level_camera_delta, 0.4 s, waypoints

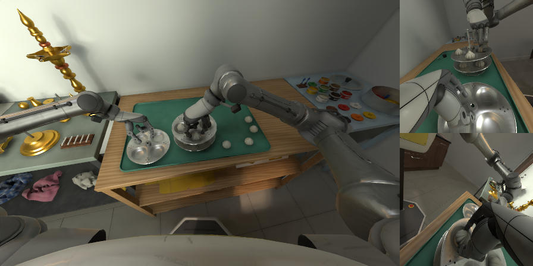R -13 416 337, 0 100 0, -96 0 -29, 22, tips 14 24 134, 16 77 135, 7 47 79, -11 43 71. L -244 479 360, 22 91 -34, -85 1 -53, 22, tips 14 -24 134, 16 -78 135, 7 -47 80, -11 -44 71. Camera 535, 0 77 63, 100 0 0

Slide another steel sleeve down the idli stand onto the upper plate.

R511464496499508499496t500503500i500497500m500500501r500500501 L500500500500500500501t500500500i500500500m500500500r500500500
